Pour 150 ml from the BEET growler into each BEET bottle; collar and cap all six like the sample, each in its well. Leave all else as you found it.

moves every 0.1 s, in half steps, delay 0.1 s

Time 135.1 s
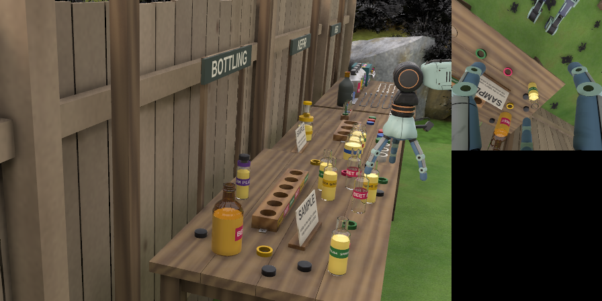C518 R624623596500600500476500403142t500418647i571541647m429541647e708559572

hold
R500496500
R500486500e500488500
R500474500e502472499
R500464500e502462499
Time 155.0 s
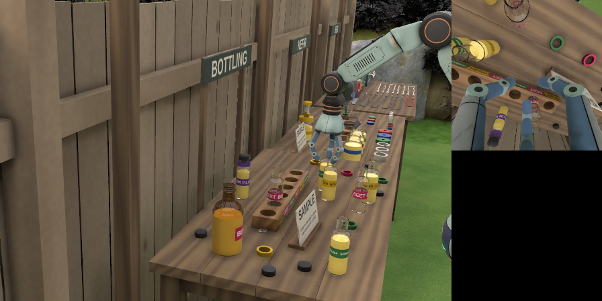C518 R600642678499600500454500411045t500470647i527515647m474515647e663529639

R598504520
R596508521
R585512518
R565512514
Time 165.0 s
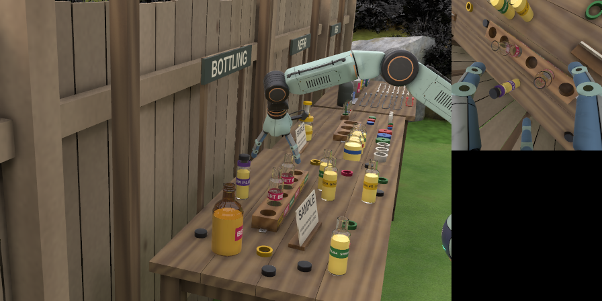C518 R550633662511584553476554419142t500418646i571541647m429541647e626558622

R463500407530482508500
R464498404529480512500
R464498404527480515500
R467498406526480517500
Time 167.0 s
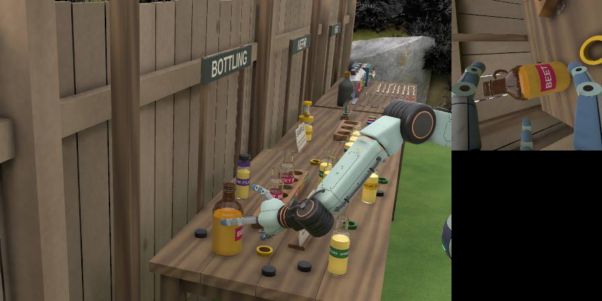C518 R525663592443534575478581446142t500418646i571541647m429541647e621589577

hold
R500500500
hold
R498500501
R489504512
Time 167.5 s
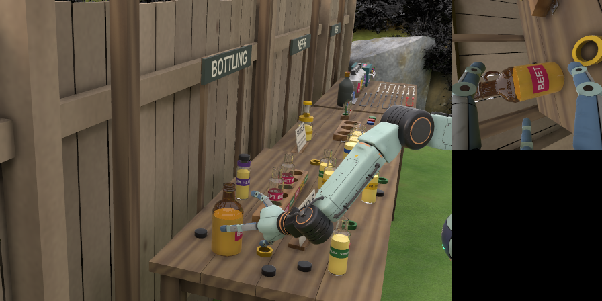C518 R526665592443534575478581446142t500418646i571541647m429541647e621589577

R478510525499500498500
R473514533
R471514536
R473516535
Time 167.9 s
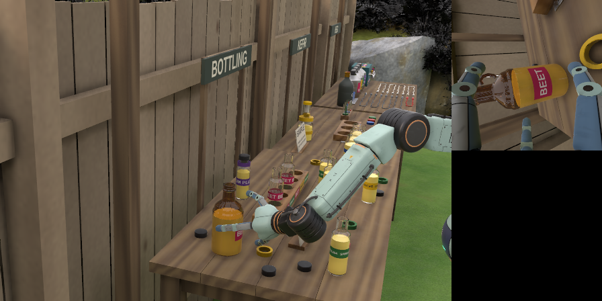C518 R520668599443535575478581446142t500418646i571541647m429541647e619594580

R475514535
R478514530
R480512525
R482510522
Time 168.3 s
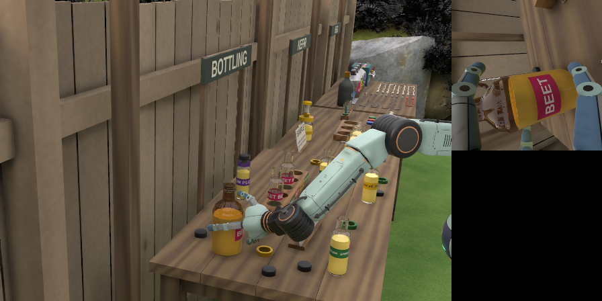C518 R515671605443535575478581446142t500418646i571541647m429541647e616599584

R485510519
R491506513
R497502505
hold
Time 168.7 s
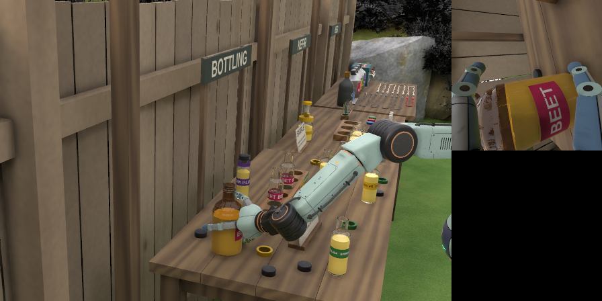C518 R513672608443535575478581446142t500418646i571541647m429541647e616601586

hold
R500502500t500506500i495498500m505498500
R500504500
R500506500t500505500i496498500
R499508498t500503500i497498500m503498500
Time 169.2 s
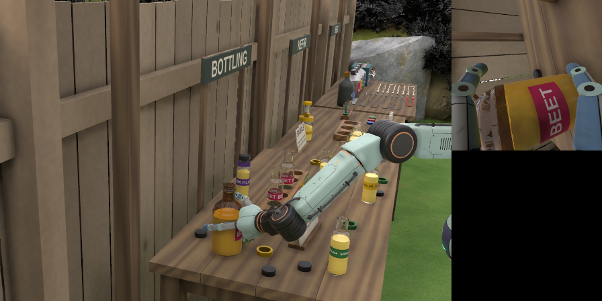C518 R513673608443535575478581446137t500424647i566538647m434539647e616602586

R500508500t500503500i497498500m503498500
R500506500i497498500m503498500
R500504500t500503500i497498500m503498500
R500504500t500503500i497498500m503498500
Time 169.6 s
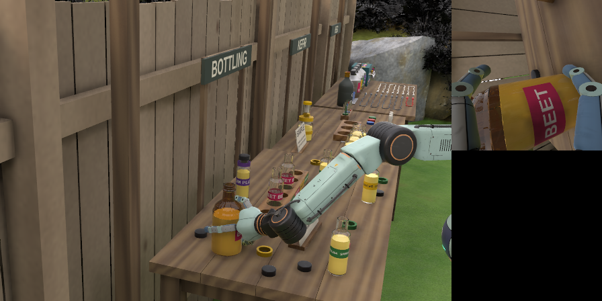C518 R513674608443535575478581446128t500427647i562536647m438536647e616603586

Rt500503500i497498500m503498500
R500502500t500503500i497498500m503498500
Rt500503500i497498500m503498500
Rt500503500i497498500
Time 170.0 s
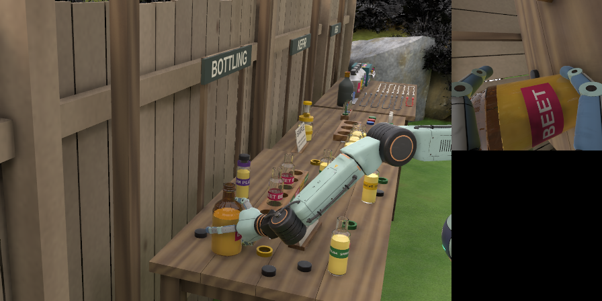C518 R513675608443535575478581446121t500431647i559534647m441534647e616603586

Rt500498500i497498500m503498500
Ri497498500
Ri497498500m503498500
Ri497498500m499501500
Rt500503500i499500500m501500500
Rt500509501i492496501m508496501
Rt500517501i482490501m519489501
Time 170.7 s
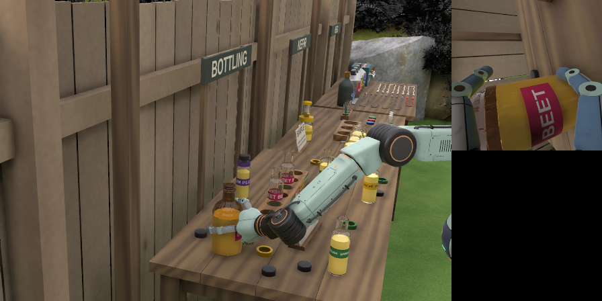C518 R513675608443535575478581446113t500433647i555531647m444532647e616603586

Rt500523500i472485498m529483498
Rt500519499i472486497m529483498
Rt500512499i474492497m529484497
Ri477498498
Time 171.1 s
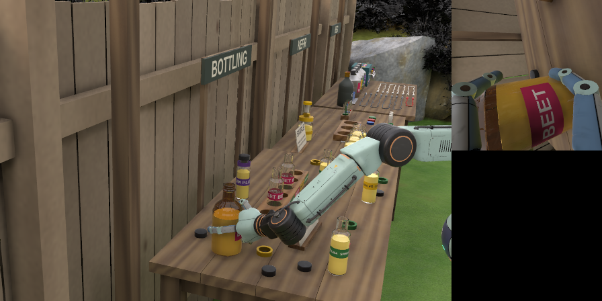C518 R513674608443535575479581446093t500448647i546519647m447531647e615603586

Ri478500498m527483498
hold
Ri478501498
R501498498
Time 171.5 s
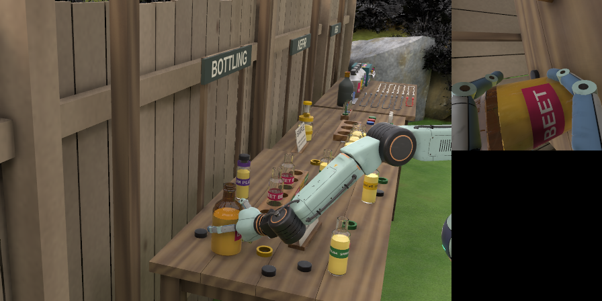C518 R513674609443535575479581446093t500448647i546520647m446531647e615603586

R504480499500500500500i478502497m527482498
R507460504496502499500
R512452513486510496500t500506500i477501497m526479498
R522460523479518492500i475499496m527479497
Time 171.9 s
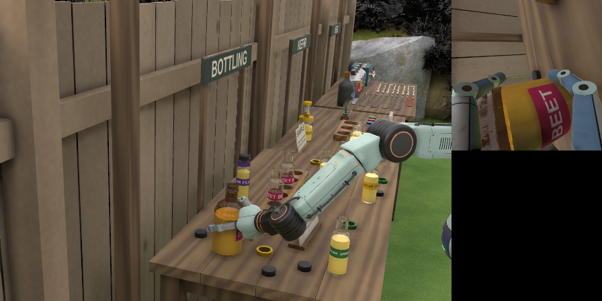C518 R514669610447540575479579443085t500455647i545523648m452529647e616596587

R525466526472520492500t500513498i462490489m536476490
R527468527469520493500t500516496
R528468529469522493500m534478491
R527472527469522495500t500510497i466496490
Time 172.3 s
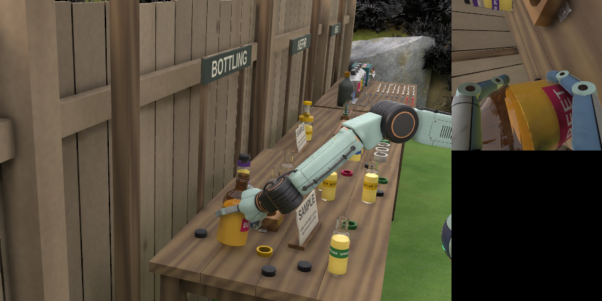C518 R520665615459555573475570433077t500461645i542519647m453528647e617585592

R528472529465524496500t500508499i466497491
R528474529466522498500t500507499i466498491
R528474531466522500500
R528474529466522500500
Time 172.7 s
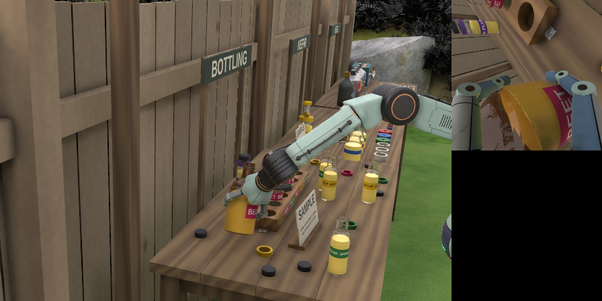C518 R526661622472572564464554424077t500461645i541519647m452528647e619575599

R528472531467522502500i465499490m534479491
R528474529468522504500
R528474531466522504500
R528474531468522506500
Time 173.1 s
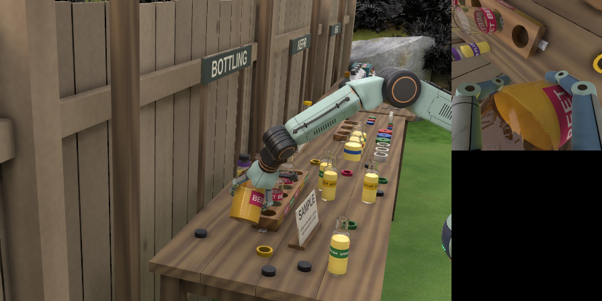C518 R533657629481586547449532420077t500461645i541519646m452528646e622565608

R528474531468522506500
R528476531469520507500
R526484532471518509500
R524494530471514509500t500507499i465500490m535480491
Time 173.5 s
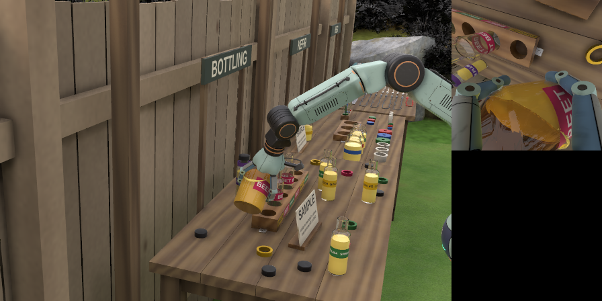C518 R538654635483593533437515424077t500461645i541519646m452528646e627557616

R519510528475508508500
R513518523481504508500
R508510512
R503496503m535482491
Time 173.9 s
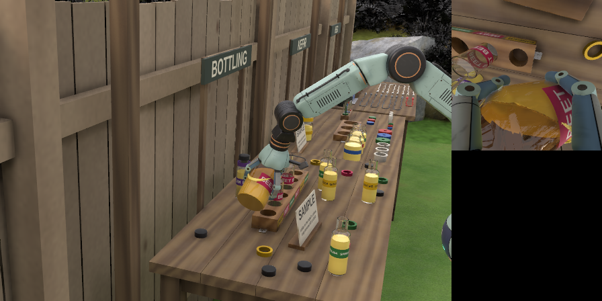C518 R541658640480596520432501426077t500460645i541519646m452528646e629555622

hold
R502494499496500501500
R502494499t499507499i466499490
hold
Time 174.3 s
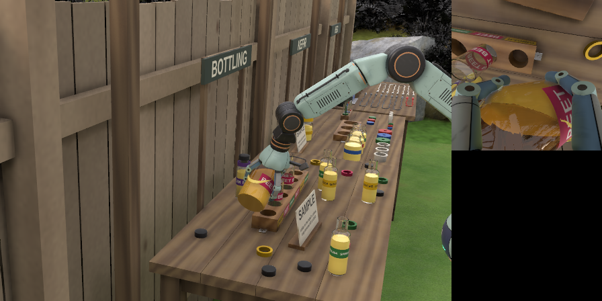C518 R541658640480596519432500426077t500460645i541519646m452528646e629555622

hold
hold
R503492497
Rt499506499i466499491m536483491
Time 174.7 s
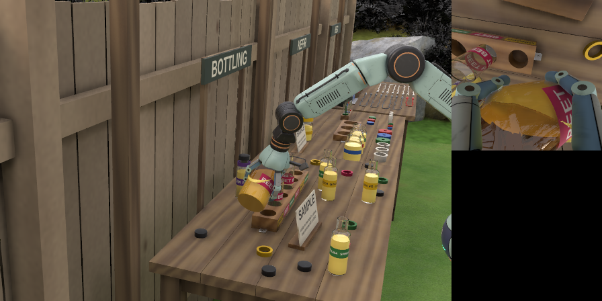C518 R541658640480596519432500426077t500460645i541519646m452528646e629555622

hold
hold
R504492501493496504500
R507492504487494506500
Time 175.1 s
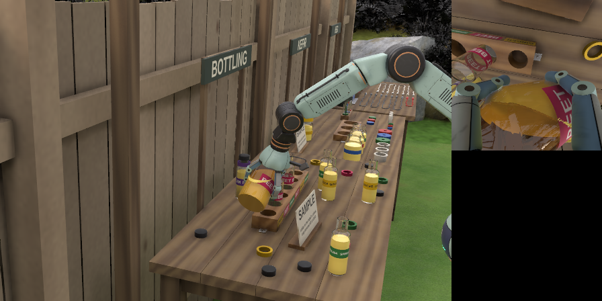C518 R541658640480596518433500426077t500460645i541519646m452528646e629554623

R510492505487492506500
R509494503487492506500
R509494503485492507500
R510492505485494507500
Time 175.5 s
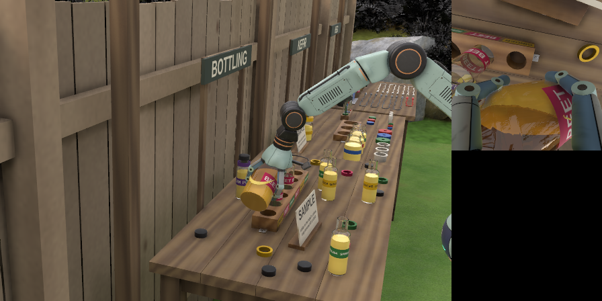C518 R543658640476597508437491423077t500460645i541519646m452528646e632552626

R510492505487494504500
R510494505487492504500t499506499i467499491m536484491
R510494505485492507500
R508494506485492507500
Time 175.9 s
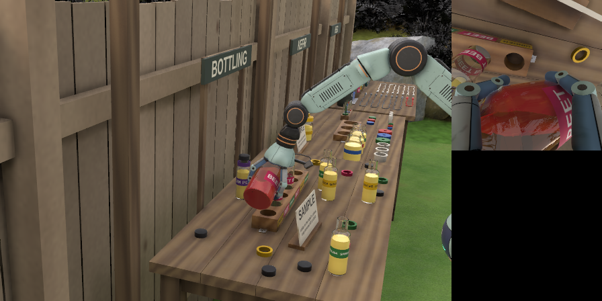C518 R545659641473596498442482421078t500460645i541519646m452528646e633551629

R507496504487494506500
R507500504490496503500t500516496i469487490m537478490
R505498503494496502500
hold
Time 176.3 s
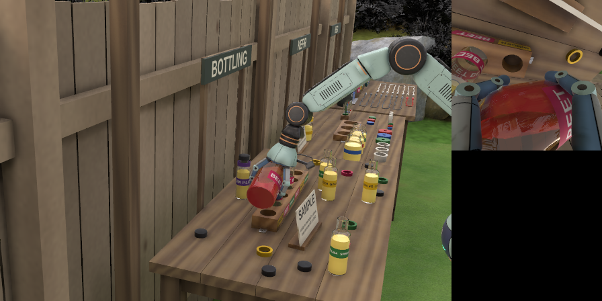C518 R546660642471595490446475420073t500461645i538512645m453527646e634551632

hold
hold
hold
Ri474497493
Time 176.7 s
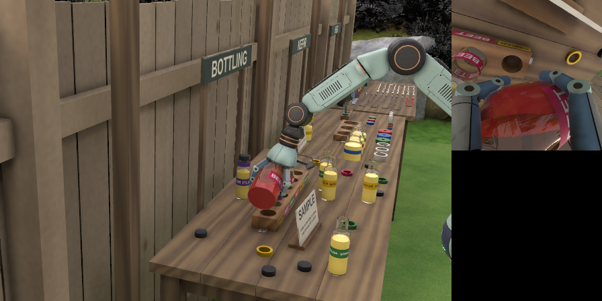C518 R546660642471595489446475419071t500461644i537509645m453528646e634551632

Rt500516497i472496492m538478490
R502494499494502502500
R499496498489504504500
R499494498487504504500
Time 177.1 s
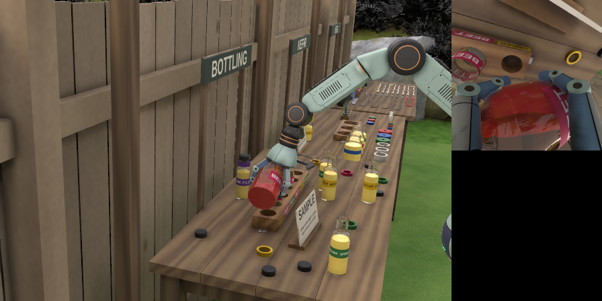C518 R546660642470595488446473421070t500462645i536508645m454528646e633551633

R499486498487500506500
R501482496487500506500
R501482498487500506500
R501484498489500505500
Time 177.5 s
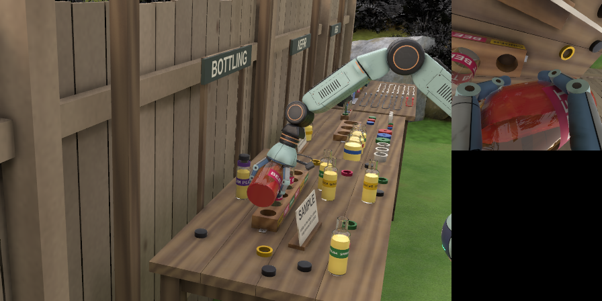C518 R545659640467592480446464424070t500462645i536508645m454528646e634551635

R499484498490500503500
R501486496492500502500
R501488496493500504500
hold
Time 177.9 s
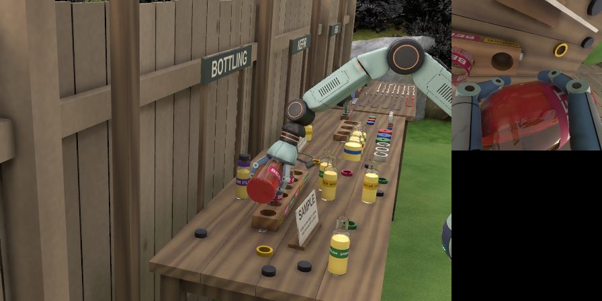C518 R544657640465590474447458426070t500462645i536508645m454528646e635551636

hold
hold
hold
R502492499500500500500
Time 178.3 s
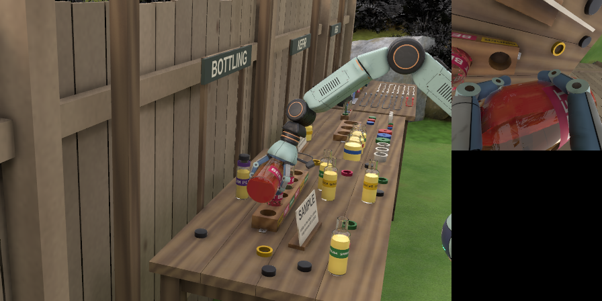C518 R544657639464590473447457427070t500462645i536508645m454528646e635551636

hold
hold
hold
hold
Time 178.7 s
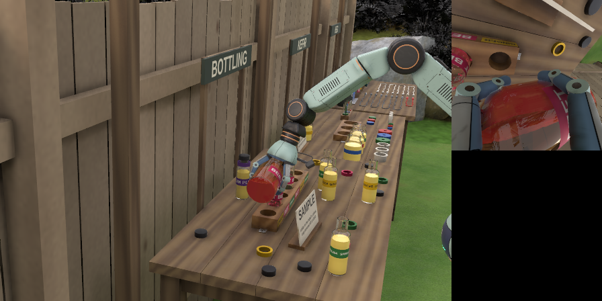C518 R544657639465590474447458426070t500462645i536508645m454528646e635551635

hold
hold
hold
R500492500498500501500
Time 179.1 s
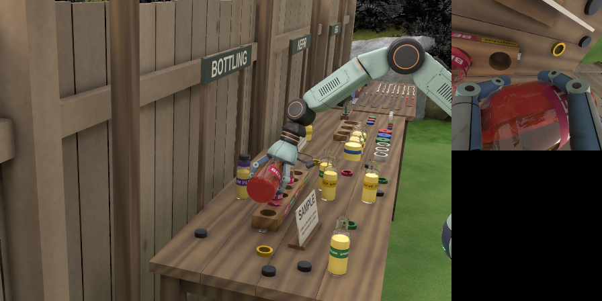C518 R544657639465590474447458426070t500462645i536508645m454528646e635551635

R500490500498502501500
hold
R502490499497500503500
hold
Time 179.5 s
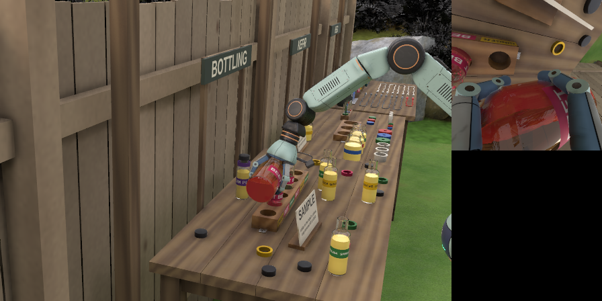C518 R544656639464589473447457427070t500462645i536508645m454528646e635551636

R502492501
hold
hold
hold
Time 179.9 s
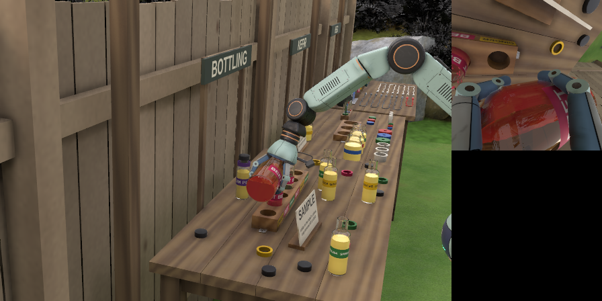C518 R544656639464589472447456427070t500462645i536508645m454528646e635551636

R502492501500500500500
hold
hold
hold
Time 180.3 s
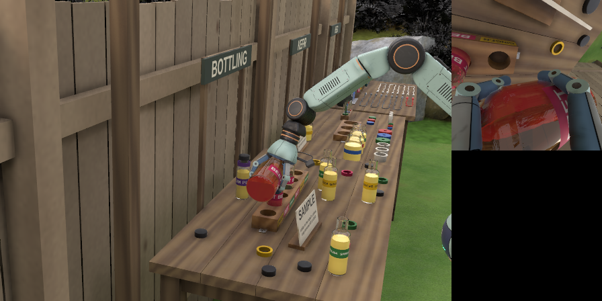C518 R544656639464589473447457427070t500462645i536508645m454528646e635551636

hold
hold
hold
hold
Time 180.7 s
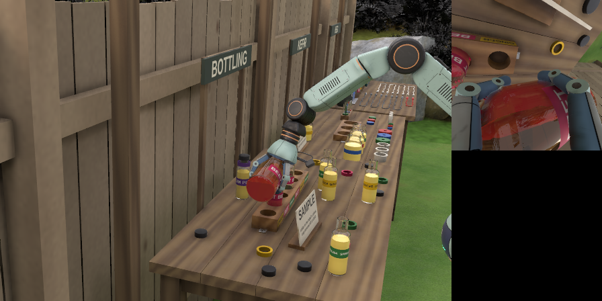C518 R544656639464589473447457427070t500462645i536508645m454528646e635551636

R502492499498500501500
R502492499496500501500
hold
R502490501497500503500
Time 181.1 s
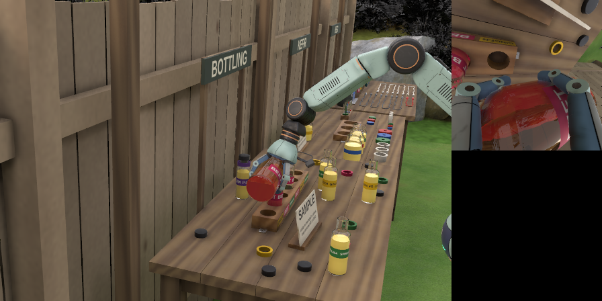C518 R544656639464589472447456428070t500462645i536508645m454528646e635551636

hold
hold
hold
hold
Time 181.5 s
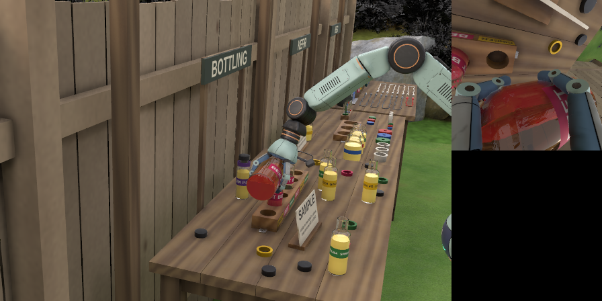C518 R544655639464588471447455428070t500462645i536508645m454528646e635550636

hold
hold
hold
hold
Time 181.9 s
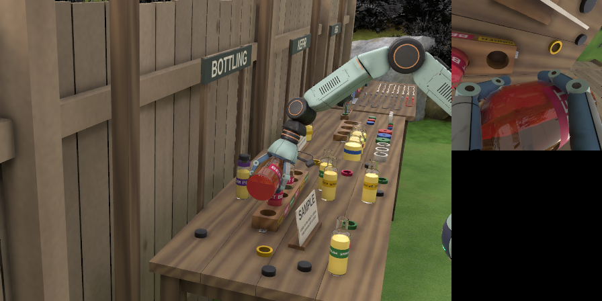C518 R544655639464588471447455428070t500462645i536508645m454528646e635550636

hold
hold
hold
hold
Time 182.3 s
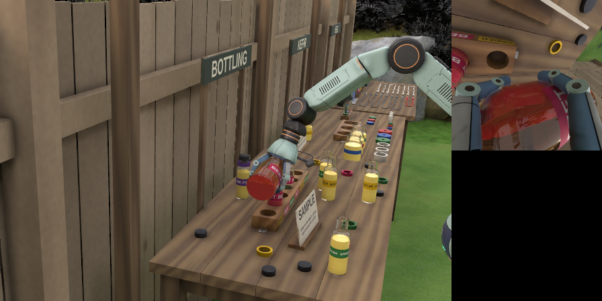C518 R544655639464588471447455428070t500462645i536508645m454528646e635550636

hold
hold
hold
hold
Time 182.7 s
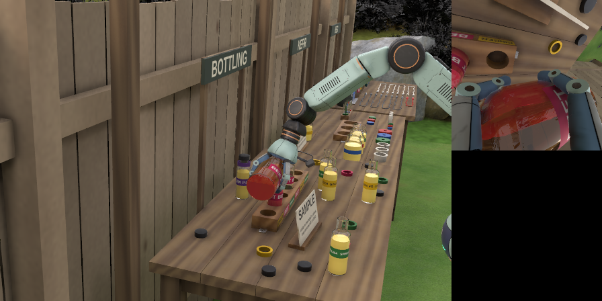C518 R544655639464588471447455428070t500462645i536508645m454528646e635550636

hold
hold
hold
hold
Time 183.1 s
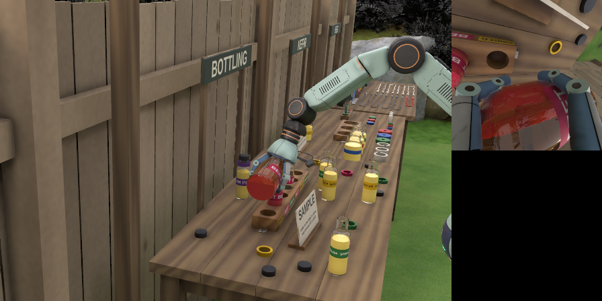C518 R544655639464588471447455428070t500462645i536508645m454528646e635550636

hold
hold
hold
hold
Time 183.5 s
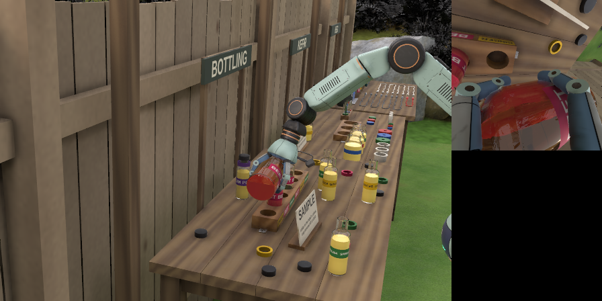C518 R544655639464588471447455428070t500462645i536508645m454528646e635550636

hold
hold
hold
hold
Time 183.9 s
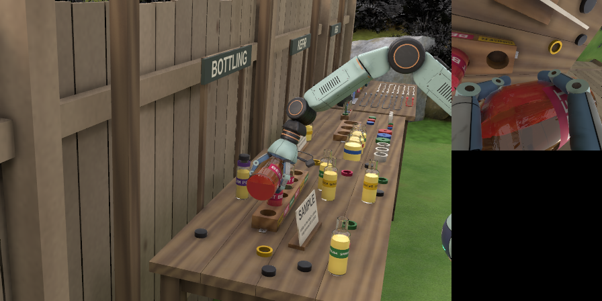C518 R544655639464588471447455428070t500462645i536508645m454528646e635550636

hold
R503500503506500498500
R504506505511500496500
R502508508515500495500
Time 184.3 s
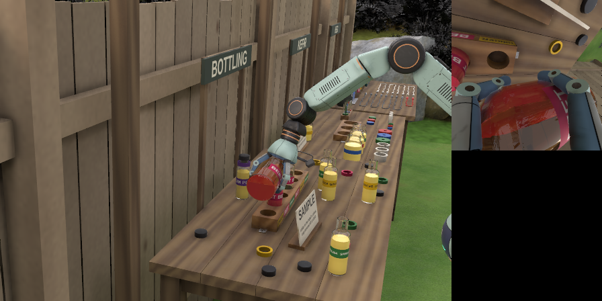C518 R544657640465590475447459426070t500462645i536508645m454528646e635551635

R505506509517500495500
R505502509517500495500t500516496m537476489
R504498505513500494500
R502496501
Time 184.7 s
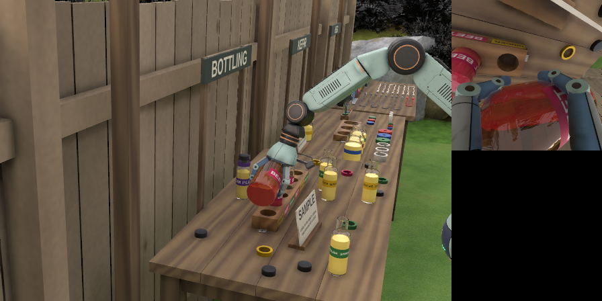C518 R545659642469594486445471422069t500462644i536507645m454528646e634551633

hold
hold
hold
hold
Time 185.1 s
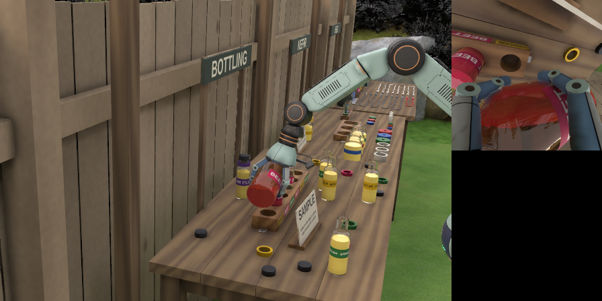C518 R545659642470594487445472422069t500462644i536507645m454528646e634551633

hold
R506476505508500500500
R512456511516498497500
R525442528517494495500
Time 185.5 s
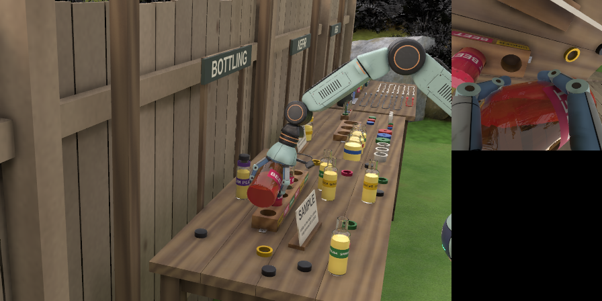C518 R546657643471595491445476420069t500462644i536507645m454528646e635548631

R541444546513488496500
R552446561506480500500
R558454568502472499500
R555468565500468500500
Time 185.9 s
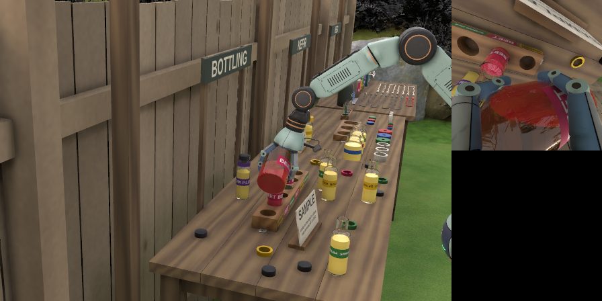C518 R555646653474596496454484413069t500462644i536507645m454528646e644541635

R549482558500466500500
R546496553502464499500
R543504552502464501500
R542510548500464500500
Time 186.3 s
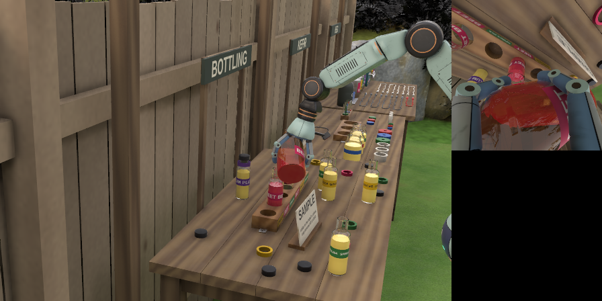C518 R567645667476597491482486403069t500462644i536507645m454528646e648539641

R539516545500464500500
R531524545498468499500
R526528542493474498500
R511530534489484497500
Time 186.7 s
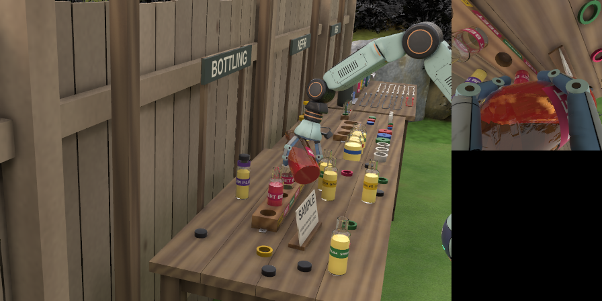C518 R573650676479597485504486401069t500462644i536507645m454528646e648543648

R500526527488494495500
R498514513491498497500
R501500504496500499500
R502492499
